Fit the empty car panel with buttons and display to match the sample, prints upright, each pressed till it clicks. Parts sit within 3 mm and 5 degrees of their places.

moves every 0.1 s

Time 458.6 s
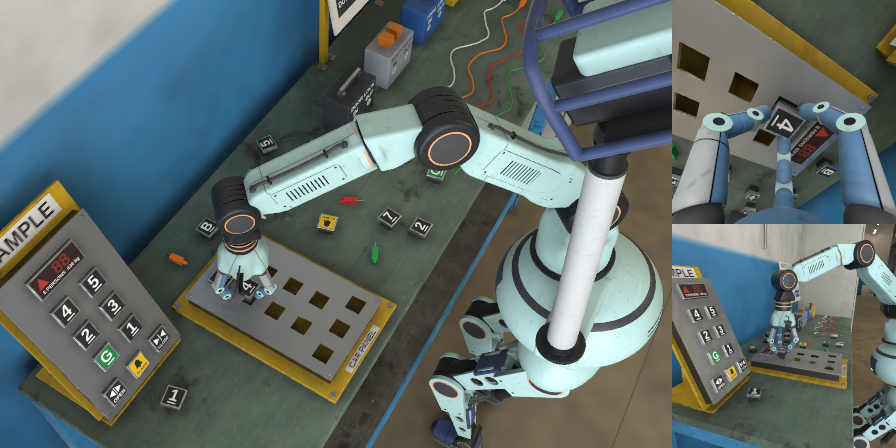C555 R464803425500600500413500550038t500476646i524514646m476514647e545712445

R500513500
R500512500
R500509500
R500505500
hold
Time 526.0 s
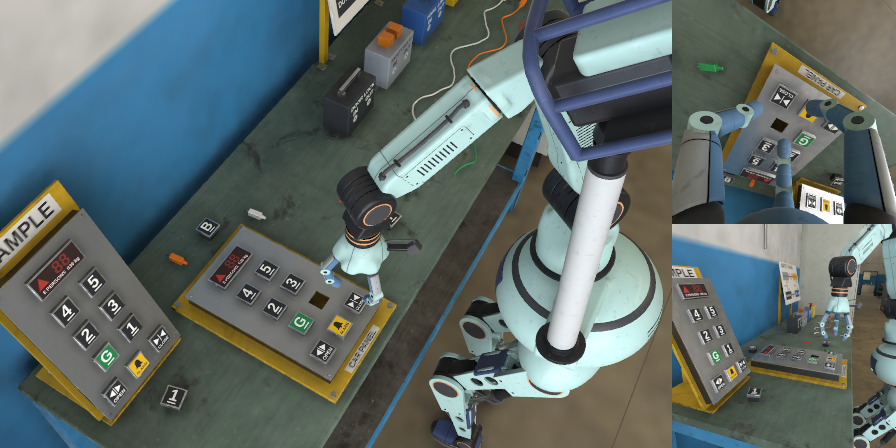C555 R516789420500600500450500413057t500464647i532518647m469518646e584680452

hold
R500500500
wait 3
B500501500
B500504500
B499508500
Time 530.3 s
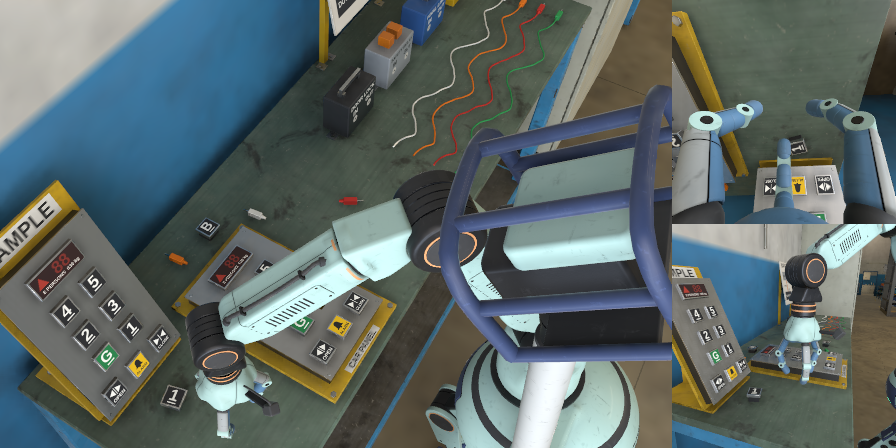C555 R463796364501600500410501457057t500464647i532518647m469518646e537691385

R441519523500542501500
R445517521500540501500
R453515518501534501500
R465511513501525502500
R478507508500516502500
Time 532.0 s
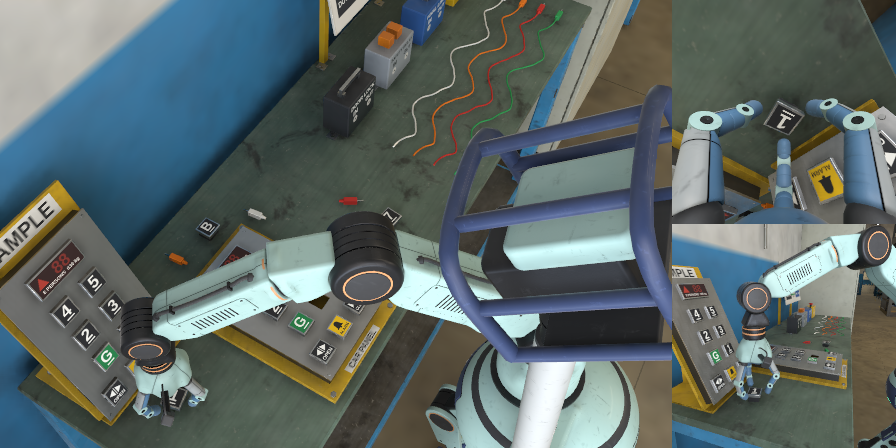C555 R434813374500600500404500526057t500464647i532518647m469518646e514716386

R500504500
hold
hold
Rt500512500i489494499m510495500
hold
Rt500512500i489494500m510494500
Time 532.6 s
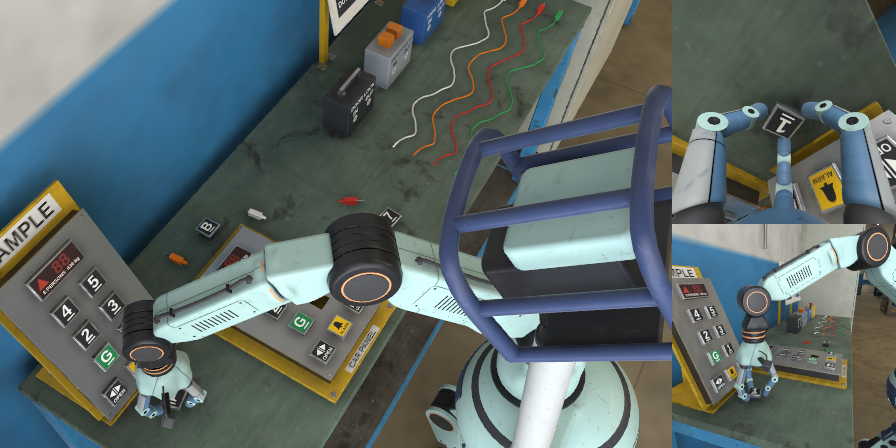C555 R434814374500600500404500526046t500470647i527516647m473516646e514716386

Rt500500499i498499499m501499499
Rt500503497i493496496m507496496
Rt500508496i487493494m512494494
Rt500509496i487493494m513494494
Ri487494495m512494496
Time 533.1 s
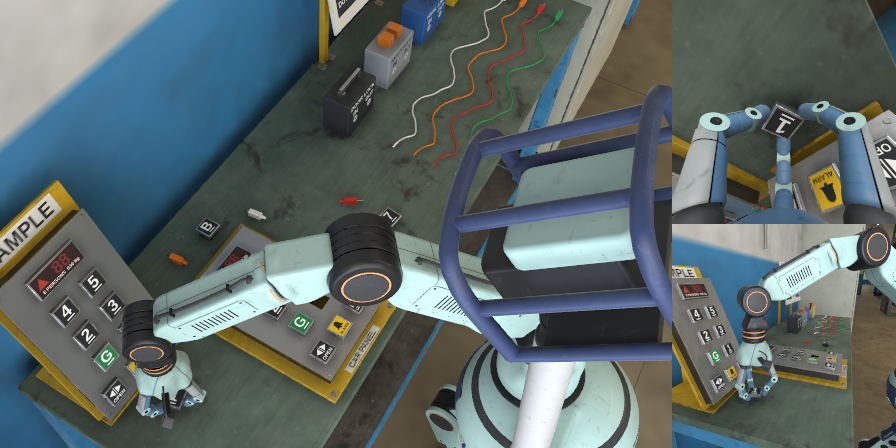C555 R434814374500600500404500526039t500474646i525513646m475513646e514716386

Rt500508497
hold
Rm513494495
R500496500
R500489500
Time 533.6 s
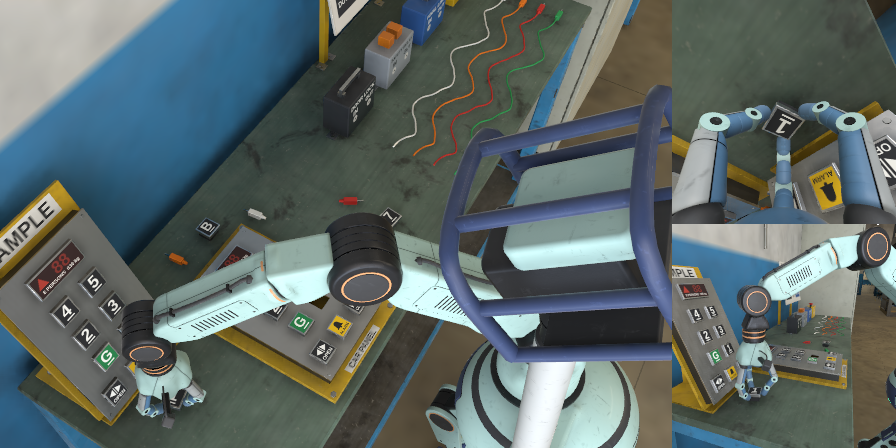C555 R434814375500600500404500526039t500474645i524513646m475514646e514716386

R501480501500499500500
R503473502
R511468508500494500500
R524464517500486500500
R538471527500478500500
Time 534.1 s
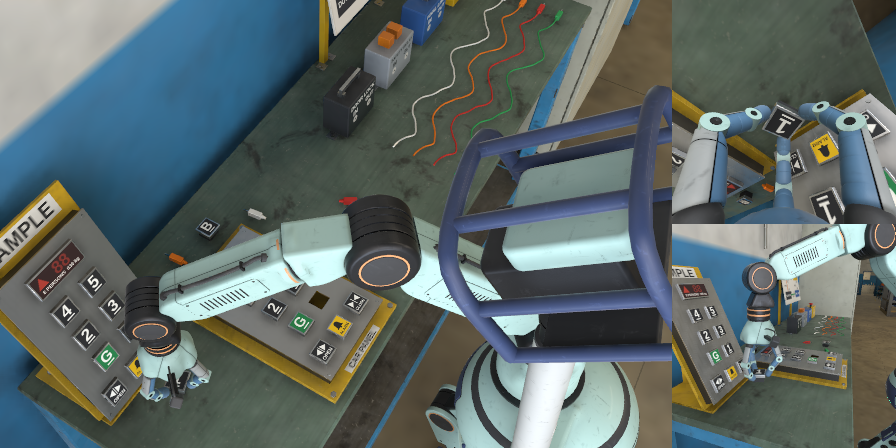C555 R439799378499600500401499516039t500474645i524513646m475514646e521706389

R547486534500473500500
R550499537500471499500
R550504537500471499500
R551505537501470499500
R551505537501470499500m513495495
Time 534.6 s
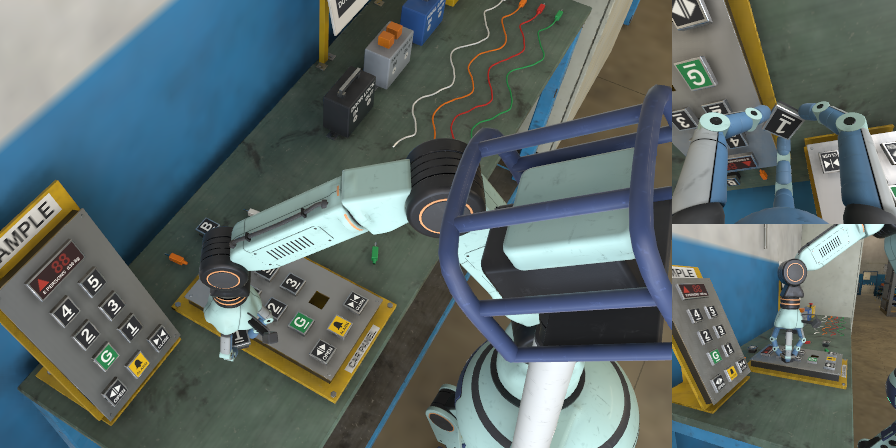C555 R463796396499600500405499469039t500474645i524513646m475514646e541689398

R551505538501470499500
R551505538501470499500
R549504535501472499500
R544504531501475499500
R534503525501480499500
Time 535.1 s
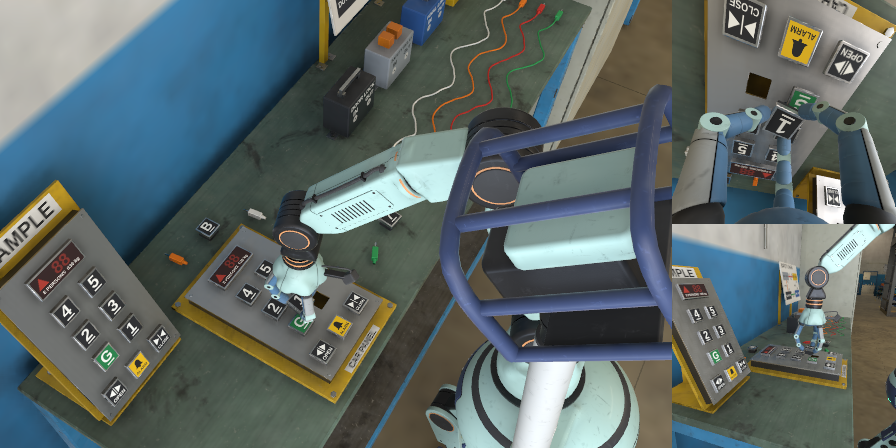C555 R492799418499600500438499421039t500474645i524513646m475514646e558680403

R522502517500486499500
R512501510500492499500
Rt500507498i486495495
R501500501501500499500
R500500500
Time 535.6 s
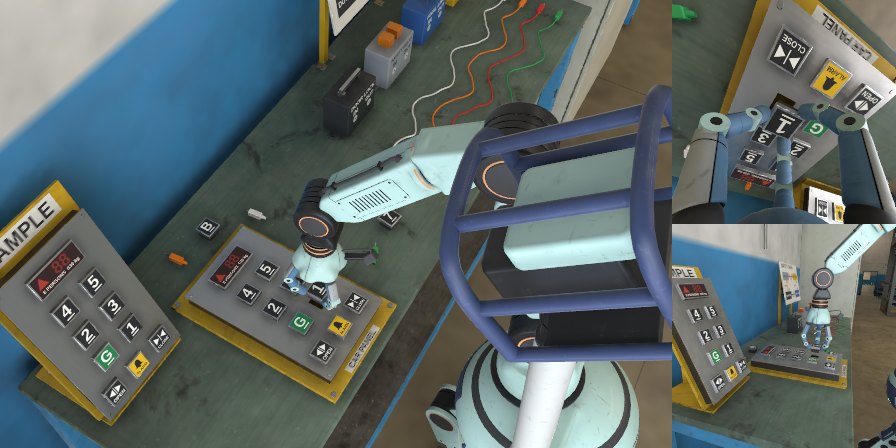C555 R498799423500600500450500414039t500474646i524513646m475514646e562679404

hold
hold
R500505500
R500510501
R500513501
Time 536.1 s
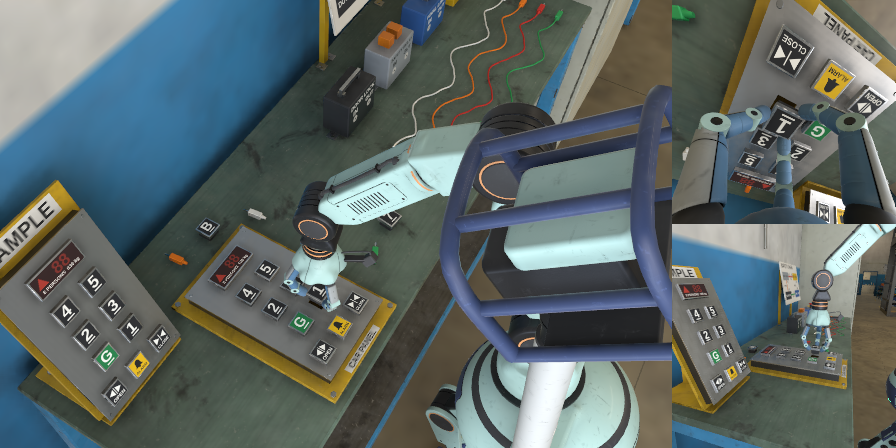C555 R498802423500600500449500414039t500474646i524513646m475514646e560680404

R501514501
R501513500
R500510500
hold
R500501500
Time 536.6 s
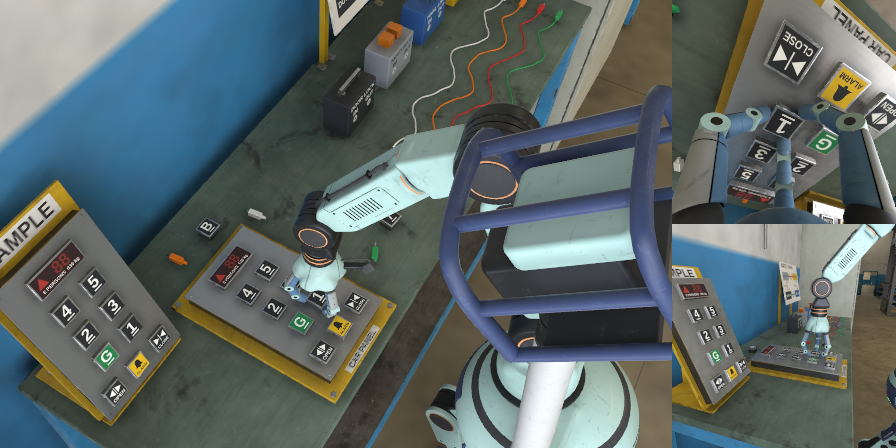C555 R498807423500600500449500414039t500474646i524514646m475514646e556681406

hold
Rm514496495
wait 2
R500500500t500503499i493497498m507498498
Rt500499500i499500500m500499500
Rt500498500i502501500m498501500
Rt500496500i504502500m497502500
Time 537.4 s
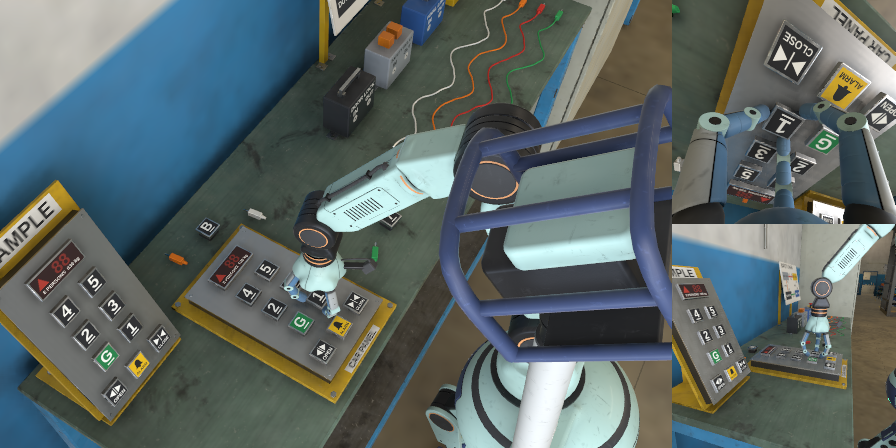C555 R498807423500600500449500414042t500473646i525514646m474514646e556681406

Rt500492500i506504500m494504500
Ri507505500m494504500
Rt500495500i506504500m497502500
Ri505503500
Rt500499501i503502501
hold
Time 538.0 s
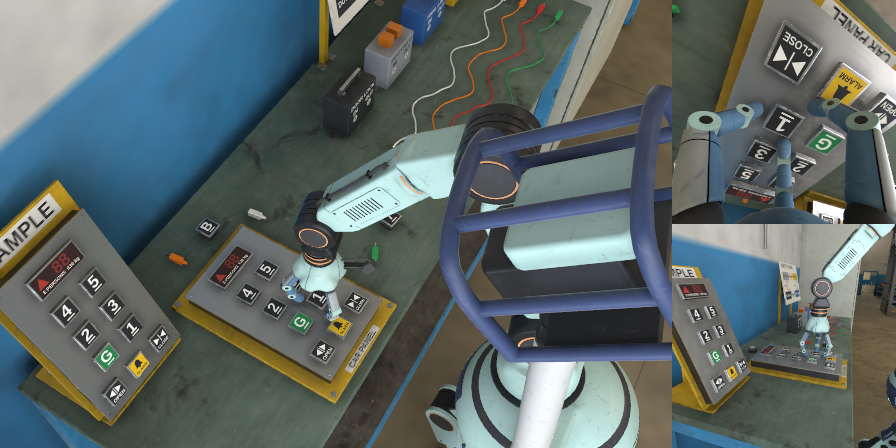C555 R498807423500600500449500414058t500464647i534519646m468518646e556681406

hold
hold
R500495500i501501501
R500489500i500501501
R500486500i498499500
R501487500
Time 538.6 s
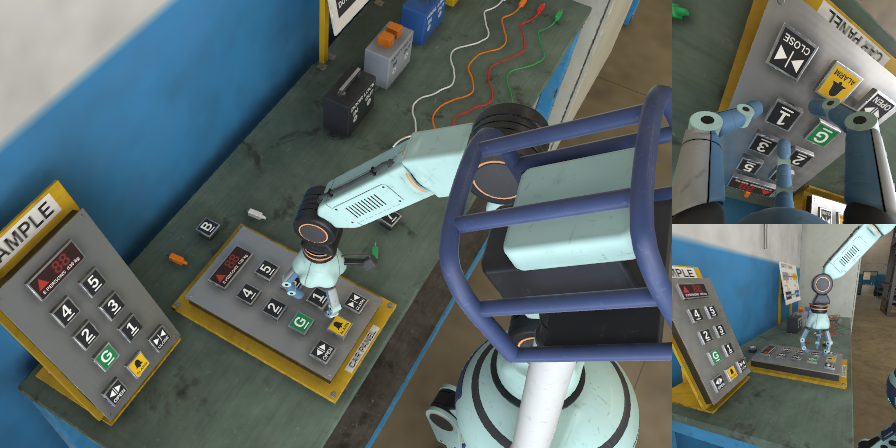C555 R498803423500600500449500414059t500464647i534520647m468518646e559680405

R500492500
R500497500
Ri499499500
hold
Rm500500501
Rt500512501i497499502m504498502
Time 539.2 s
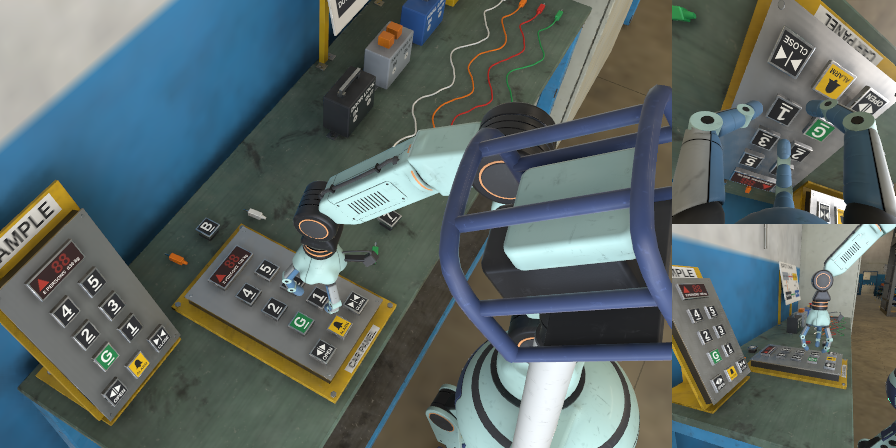C555 R498801423500600500449500414057t500464647i532518647m468518647e560680404

Rt500530502i492497505m507496506
Rt500549495i490498508m510494508
Rt500554483i482494505m512492506
Rt500538483i487496503m512493503
Ri492497500
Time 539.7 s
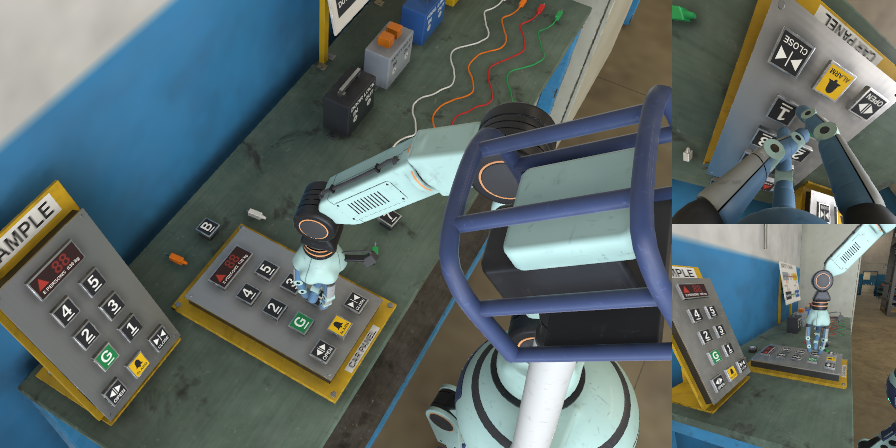C555 R498801423500600500449500414032t500528635i517514656m481510656e560680404

Ri496498500m503498500
Rt500499501i496497497m504498496
Rt500488508i495494485m506497485
Rt500475514i499495467m504498467
Rt500473512i504498459m496503460
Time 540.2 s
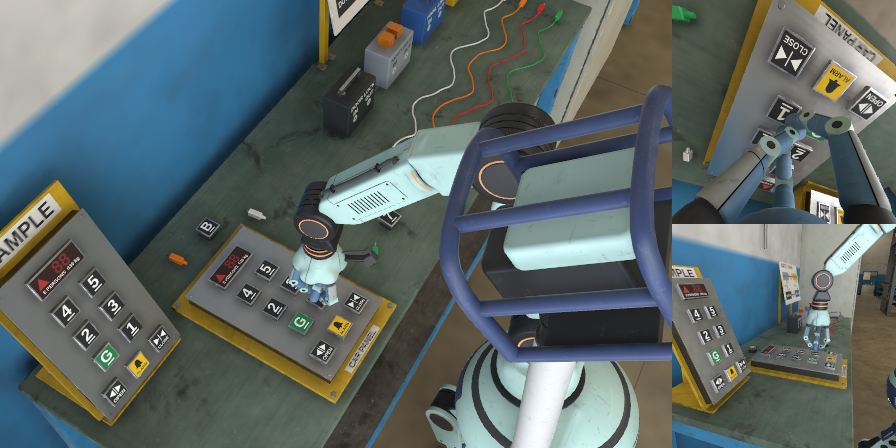C555 R498801423500600500449500414013t500520639i511505634m489504634e560680404

Rt500479509i507503471m492505469
Rt500485507i503504481m497505481
Rt500495501i504503497m497503497
Ri502502497m499501498
R501500500
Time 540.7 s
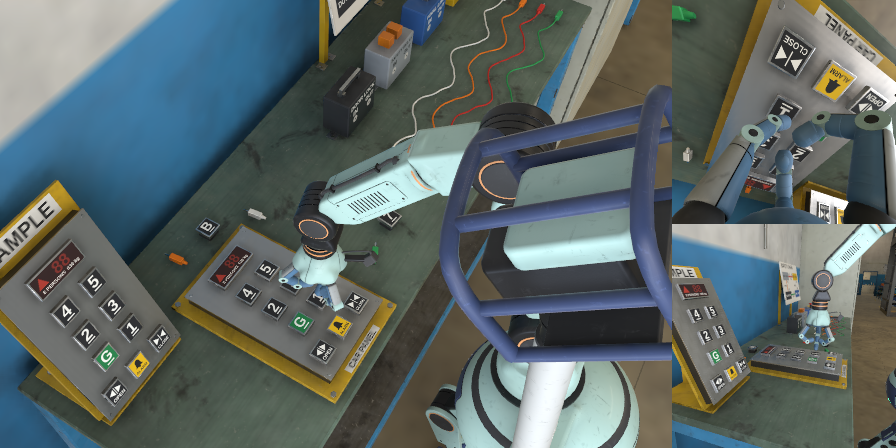C555 R498801423500600500449500414010t500501647i516509610m484509609e560680404

R509499499
R519498498
R532499497
R540502496
R533509496
